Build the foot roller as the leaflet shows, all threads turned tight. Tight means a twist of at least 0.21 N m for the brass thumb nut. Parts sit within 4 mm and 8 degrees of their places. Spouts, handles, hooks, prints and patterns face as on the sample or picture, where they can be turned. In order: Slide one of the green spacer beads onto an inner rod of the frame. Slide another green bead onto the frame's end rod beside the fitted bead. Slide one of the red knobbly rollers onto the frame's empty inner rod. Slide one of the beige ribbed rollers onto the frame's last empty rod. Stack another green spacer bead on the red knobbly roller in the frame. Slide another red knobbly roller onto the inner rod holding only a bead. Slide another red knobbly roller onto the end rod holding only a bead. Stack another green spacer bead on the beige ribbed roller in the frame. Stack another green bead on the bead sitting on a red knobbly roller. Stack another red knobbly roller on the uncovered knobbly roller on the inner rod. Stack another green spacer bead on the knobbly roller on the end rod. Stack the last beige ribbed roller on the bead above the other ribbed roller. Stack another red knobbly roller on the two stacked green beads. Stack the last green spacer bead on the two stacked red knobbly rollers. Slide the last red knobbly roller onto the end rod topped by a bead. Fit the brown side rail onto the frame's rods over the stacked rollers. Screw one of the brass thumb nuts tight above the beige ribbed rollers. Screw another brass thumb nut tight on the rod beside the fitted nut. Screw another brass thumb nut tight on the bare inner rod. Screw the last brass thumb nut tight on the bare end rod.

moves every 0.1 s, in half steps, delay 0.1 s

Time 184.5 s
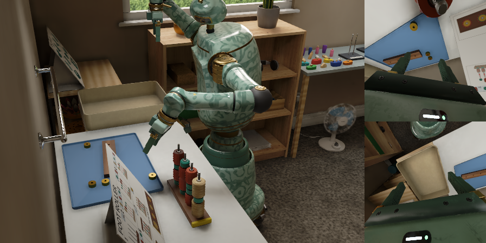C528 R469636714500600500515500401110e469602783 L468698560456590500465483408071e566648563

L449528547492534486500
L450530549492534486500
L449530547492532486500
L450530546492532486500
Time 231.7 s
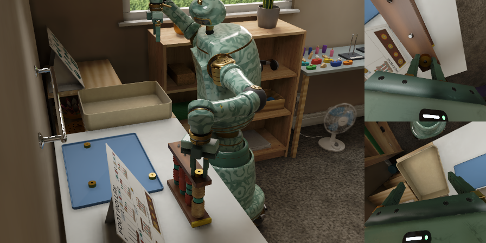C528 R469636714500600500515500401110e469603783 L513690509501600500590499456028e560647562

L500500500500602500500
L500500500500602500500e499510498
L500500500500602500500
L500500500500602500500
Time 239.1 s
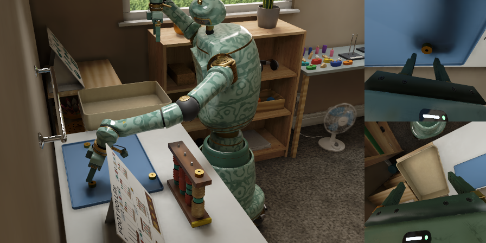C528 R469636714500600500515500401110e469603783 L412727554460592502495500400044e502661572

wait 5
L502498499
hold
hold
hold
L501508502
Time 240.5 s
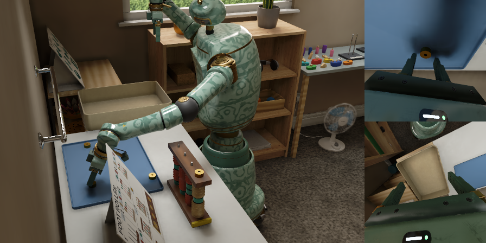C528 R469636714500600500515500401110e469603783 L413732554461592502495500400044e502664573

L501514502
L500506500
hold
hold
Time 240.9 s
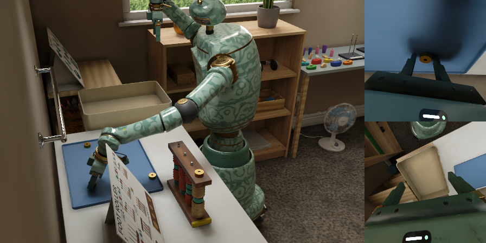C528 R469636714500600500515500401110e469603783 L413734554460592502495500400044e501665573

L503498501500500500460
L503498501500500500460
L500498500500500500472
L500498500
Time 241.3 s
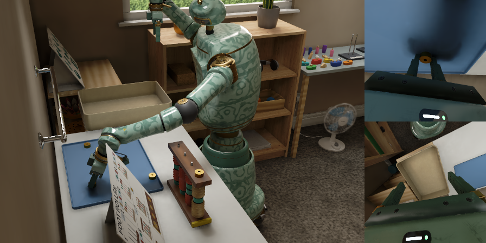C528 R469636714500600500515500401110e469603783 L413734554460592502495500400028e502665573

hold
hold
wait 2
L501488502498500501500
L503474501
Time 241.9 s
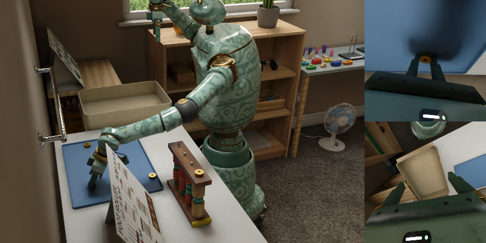C528 R469636714500600500515500401110e469603783 L413734554460592502495500400028e502665573

L511452496500494500500
L522434494500486500500
L551434485502468503500
L579442478506452506500
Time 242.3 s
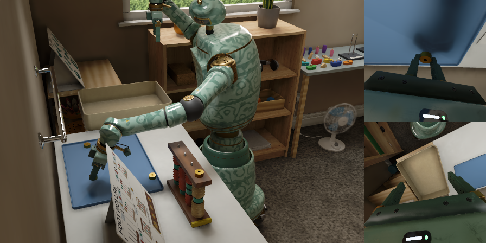C528 R469636714500600500515500401110e469603783 L418722552459591496508499400028e511658567

L594448475507444508500
L595450474506442510500
L595452474507442512500
L594450472506444515500
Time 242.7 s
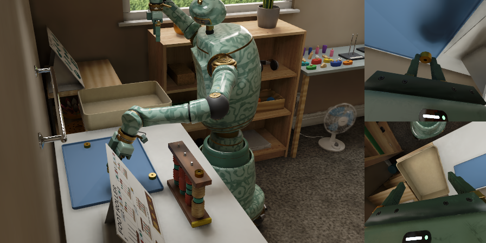C528 R469636714500600500515500401110e469603783 L436712547456588483544505410028e528654561

L594450472507444517500
L595450474508444518500
L595448474509444520500
L594448475510446517500e590502513
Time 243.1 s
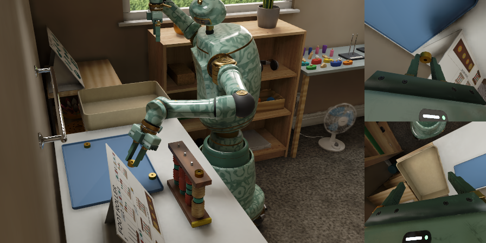C528 R469636714500600500515500401110e469603783 L459700541455583467578519440028e556650561

L589448479513452511500
L583448485515458503500
L567454492517470493500
L549462497517480486500
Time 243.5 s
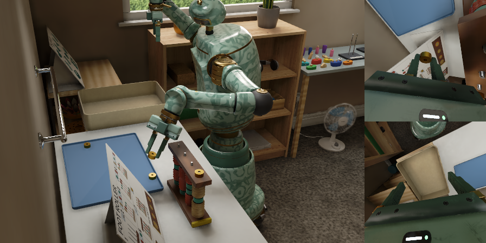C528 R469636714500600500515500401110e469603783 L475690538461584462590527467028e567651563

L535470501514486480500
L529474502513488479500
L533478497514484476500
L541480491511474475500
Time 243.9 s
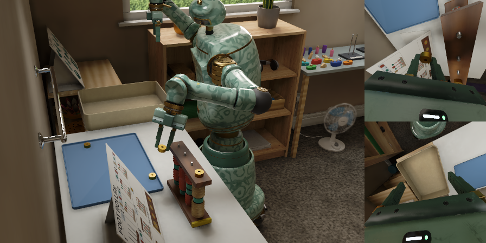C528 R469636714500600500515500401110e469603783 L484683538480593469597515482028e564649563

L550484479506462478500
L560488468503452480500
L565494461497444483500
L565498456492442486500e500496500
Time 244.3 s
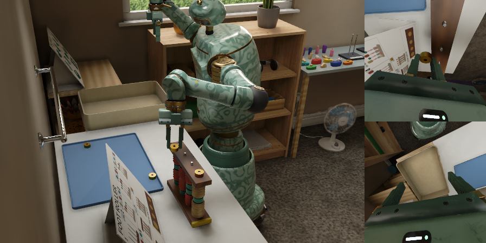C528 R469636714500600500515500401110e469603783 L494680533501595468599503511028e562647562

L559500458490448490500e503498501
L551500464489456493500e505496502
L536500475491468496500
L522500485495480498500
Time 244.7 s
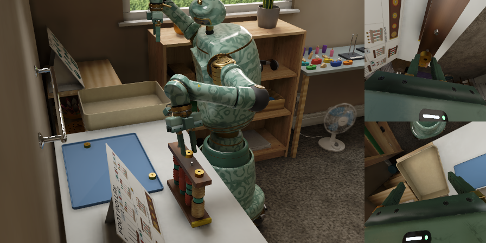C528 R469636714500600500515500401110e469603783 L506680524519592465589499546028e563646562

L510500494497490499500
hold
hold
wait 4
L500506500e502494499
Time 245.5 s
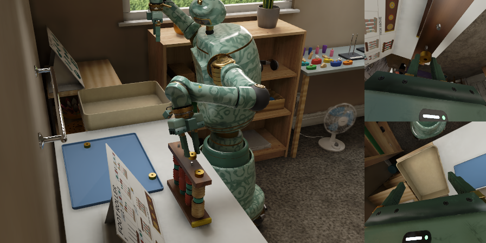C528 R469636714500600500515500401110e469603783 L508681523522591465586499551028e563646562

L500516500e504492500
L501520502
L501520502
L500514500
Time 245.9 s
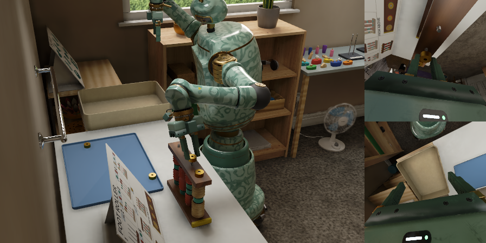C528 R469636714500600500515500401110e468602783 L508684523522591465586499551028e564645562

L500510500
L501508502
L501508502
L502504499
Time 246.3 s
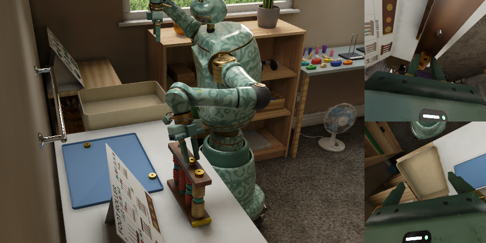C528 R469636714500600500515500401110e468602783 L508687523522591465586499551028e564645563

hold
hold
hold
L500502500500500500514
hold
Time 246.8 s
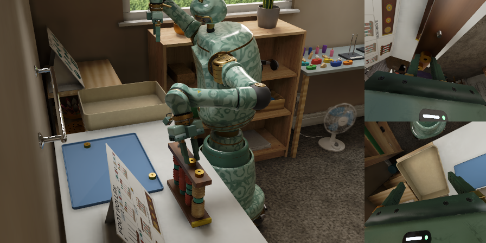C528 R469636714500600500515500401110e468602783 L508687523522591465586499551028e564645563

hold
hold
L501498502503500501500
L501498502507500505500
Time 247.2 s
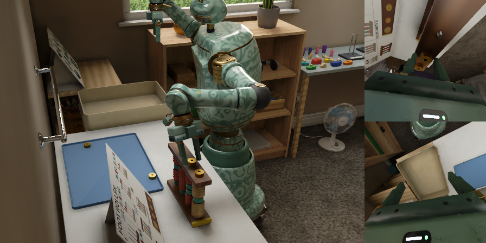C528 R469636714500600500515500401110e468602783 L508687523522591465586499551042e564645563

L500500500514500508500
L501502502519500512500
L499504503522500515500
L499504503524500514500
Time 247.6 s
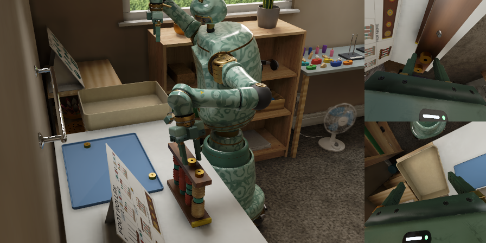C528 R469636714500600500515500401110e469602783 L508688523517595474586499551042e565645563

L499502503524500514500
L499502503525500516500
L499500503521500513500
L499500503515500510500
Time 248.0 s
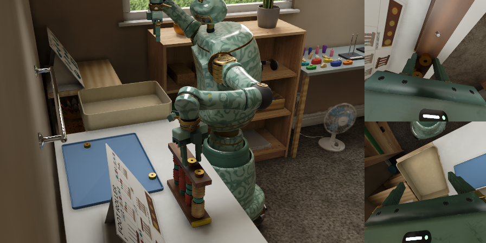C528 R469636714500600500515500401110e469602783 L507689524506600492586499551042e566645563

L499500503508500507500
L501500502504500502500
hold
hold
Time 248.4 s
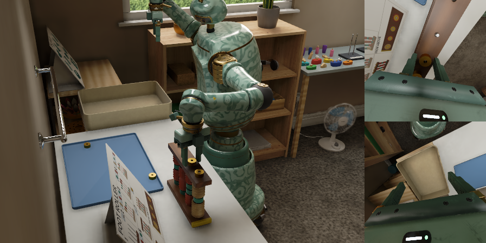C528 R469636714500600500515500401110e469602783 L507689524501600500586499551042e566645563

L502498499
L502498499500500500460
L500500500500500500460
L500500500500500500466
hold
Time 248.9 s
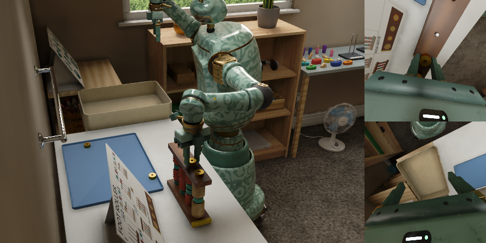C528 R469636714500600500515500401110e468602783 L507689524501600500586499551028e566645563

L500500500500508500500
L500500500500544500500e497508499
L500500500500584500500
L500500500500604500500
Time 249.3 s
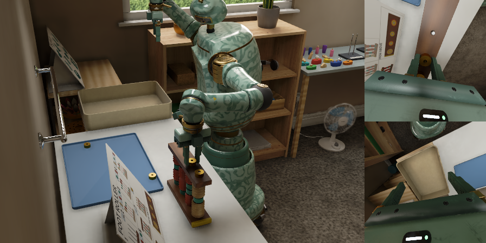C528 R469637714500600500515500401110e468602783 L507689524501600500595499530028e566646563

L500500500500608500500e496514498
L500500500500608500500
L500500500500608500500
L500500500500608500500
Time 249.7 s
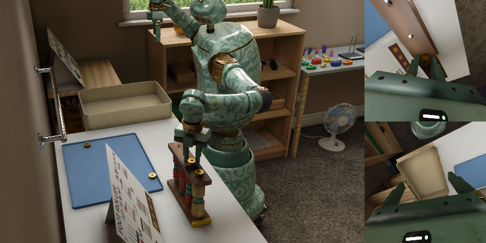C528 R469636714500600500515500401110e469602783 L507689524501600500588499453028e566648563

L500500500500608500500e500510500
L500500500498608501500
L500500500500606500500
L500500500500606500500e496508498
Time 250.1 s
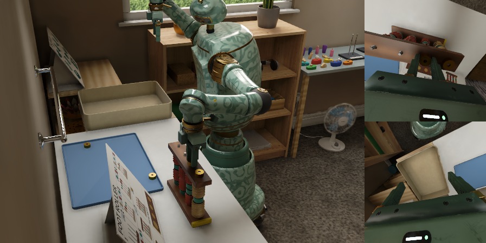C528 R469636714500600500515500401110e468602783 L507689524501600500526500403028e565650563

L500500500498608501500
L498500501500608500500
L500500500500606500500e496512498
L500500500498608501500
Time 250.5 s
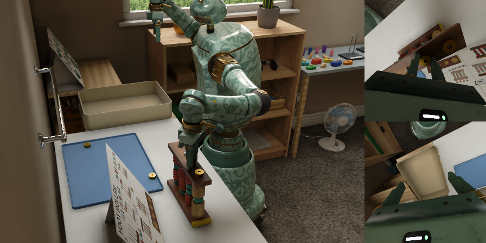C528 R469636714500600500515500401110e468602783 L507689524501600500449500414028e565651563

L500500500500608500500
L501500502500606500500
Re498500501 L501500502500606500500e497514499
L501500502500608500500
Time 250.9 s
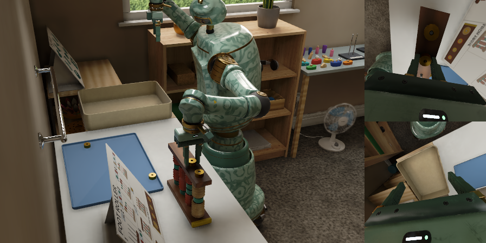C528 R469636714500600500515500401110e469603783 L507689524501600500403501478028e565653563

L501500502500608500500
L501500502500608500500
L501500502500606500500e496512500
L501500502500606500500
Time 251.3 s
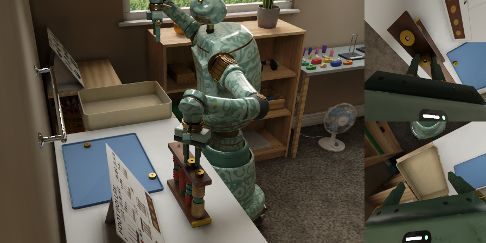C528 R469636714500600500515500401110e468603783 L507689524501600500417501555028e564655563

L501500502500608500500
L501500502500608500500e494514501
L501500502500600500500
L501500502500562500500
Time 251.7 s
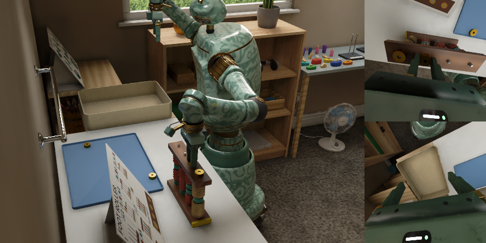C528 R469636714500600500515500401110e468603783 L507689524501600500482500598028e563658563

hold
hold
L501500502500500500500
hold
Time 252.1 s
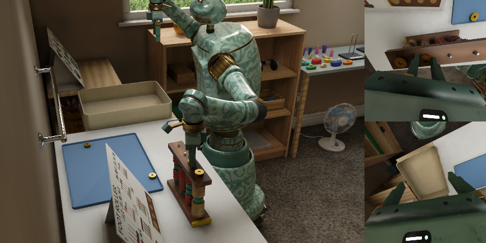C528 R469636714500600500515500401110e468603783 L507689524501600500500500600028e562659563

hold
L501500502500498500514
hold
hold
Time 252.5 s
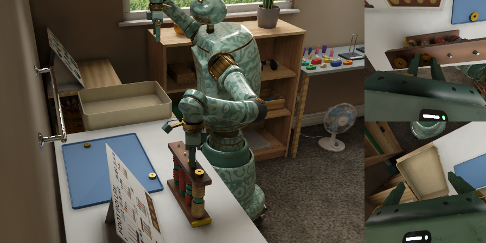C528 R469636714500600500515500401110e468603783 L507689524501600500500500600041e562659563

hold
L502498499500492500500
L502498499500456500500
L500500500500416500500
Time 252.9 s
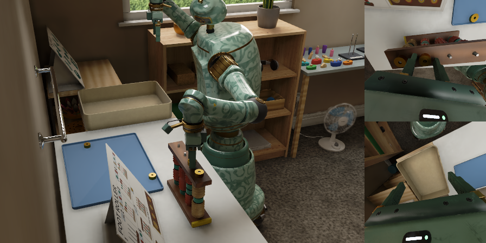C528 R469636714500600500515500401110e468603783 L507689524501600500493500600042e563659563

L500500500500396500500e503494501
L500498500500392500500
L501498502500394500500
L501500502500394500500
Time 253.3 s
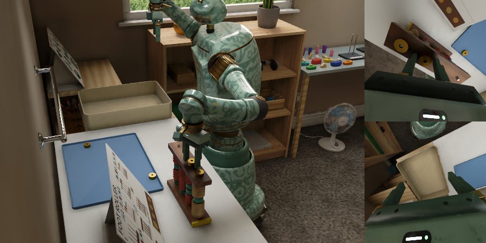C528 R469636714500600500515500401110e468603783 L507689524501600500426501567042e563657562

L500500500500394500500e503494501
L500498500500392500500
L500498500500392500500
L501498502500394500500
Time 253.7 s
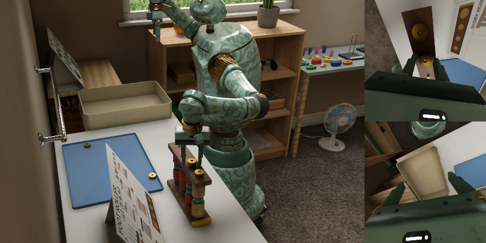C528 R469636714500600500515500401110e468603783 L507689524501600500400501493042e564654563

L503500501500394500500e504494500
L502500499500394500500
L500498500500394500500
L501498502500394500500e502494499
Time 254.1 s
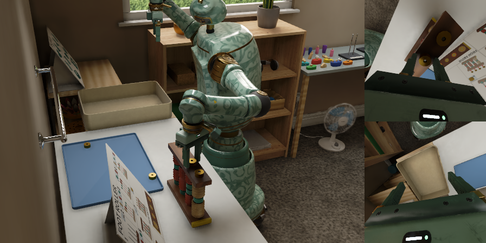C528 R469636714500600500515500401110e468603783 L507689524501600500444500417042e565651563

L501500502500392500500
L500500500500392500500
L500500500500394500500e503496501
L501498502500394500500
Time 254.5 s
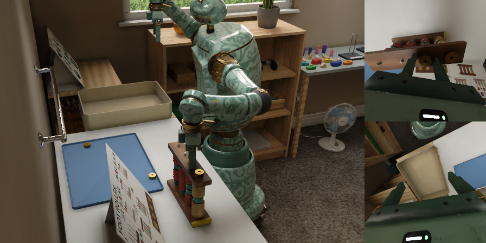C528 R469636714500600500515500401110e468603783 L507689524501600499521499402042e565650563

L501498502500392500500
L501500502500392500500
L500500500500394500500e500496500
L500498500500394500500
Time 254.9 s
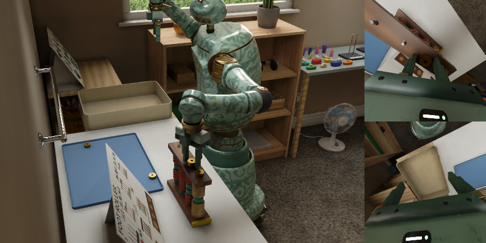C528 R469636714500600500515500401110e468603783 L507689524501600499579499439042e566648563

L500498500500394500500
L503498501500392500500
L503498501500392500500e503498501
L500500500498402501500
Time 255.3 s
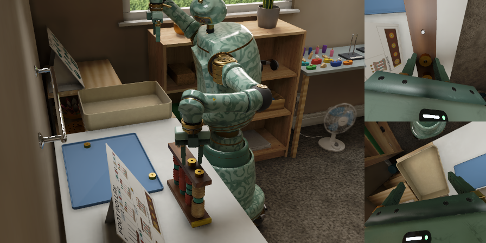C528 R469636714500600500515500401110e468603783 L507689524502600500597498525042e566647563

L500500500498438501500
hold
hold
L500498500501500502460
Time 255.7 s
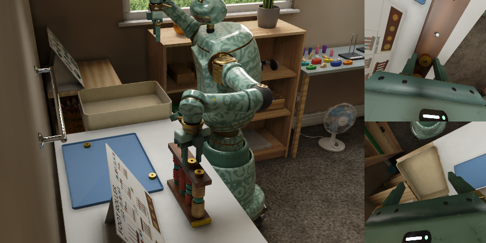C528 R469636714500600500515500401110e468602783 L507689524501600499586499550042e566646563

L500498500500500500460
L500500500500500500466
hold
L500500500500508500500
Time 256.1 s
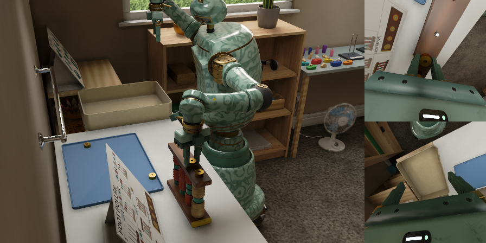C528 R469636714500600500515500401110e468602783 L507689524501600500586499551028e566646563

L500500500500546500500
L500500500500586500500
L500500500500602500500
L500500500500606500500e500512500
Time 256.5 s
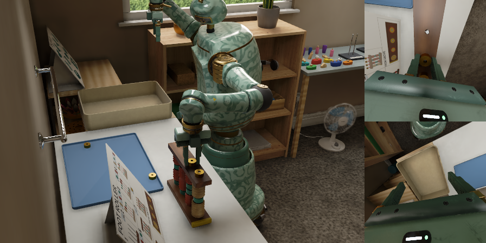C528 R469636714500600500515500401110e468602783 L507689524501600500599499510028e566646563

L500500500500608500500
L500500500500608500500
L500500500500606500500e496512498
L500500500500606500500
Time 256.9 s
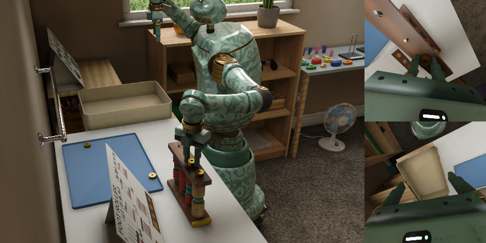C528 R469636714500600500515500401110e468603783 L507689524501600500576499435028e566648563

L500500500500608500500
L500500500500608500500
L500500500500606500500e499514498
L500500500500608500500
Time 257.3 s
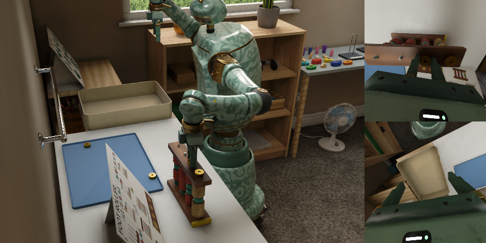C528 R469636714500600500515500401110e468603783 L507689524501600500506500400028e566650563

L498500501500608500500
L500500500500606500500
L500500500500606500500e499508498
L500500500500608500500
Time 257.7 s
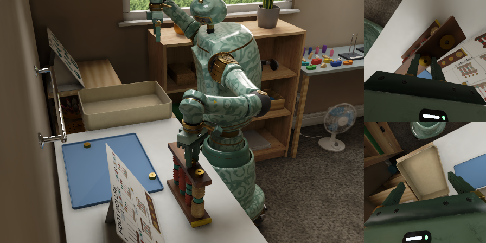C528 R469636714500600500515500401110e468603783 L507689524501600500432500426028e565652563

Re499500498 L500500500500608500500e497512499
L501500502500606500500
L501500502500606500500
L501500502500608500500e497510502
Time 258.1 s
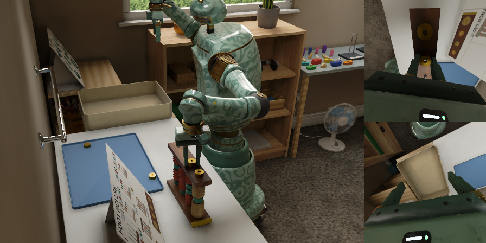C528 R469636714500600500515500401110e468603783 L507690524501600500400501508028e564654563

L501500502500608500500
L501500502500606500500
L501500502500606500500e497514502
L501500502500606500500
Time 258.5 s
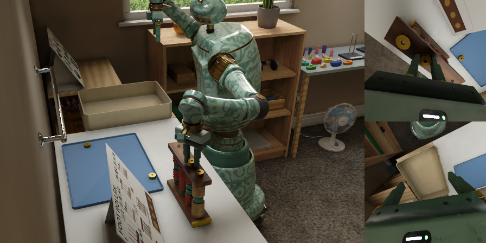C528 R469636714500600500515500401110e468603783 L507690524501600500429501571028e564656563

L501500502500608500500
L501500502500600500500e496510500
L501500502500562500500
L501500502500522500500
